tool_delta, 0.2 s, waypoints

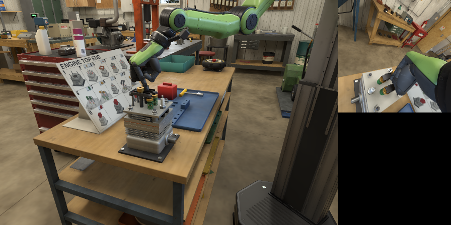R -77 205 641, 0 100 0, -92 0 -39, 0, tips 21 43 80, 18 42 123, 6 43 75, -10 40 66. Base. Camera 1240, 0 42 91, 100 1 0

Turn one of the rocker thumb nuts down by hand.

R508516499500500498500t500500501i499508503m500500500r500500500 B500500501
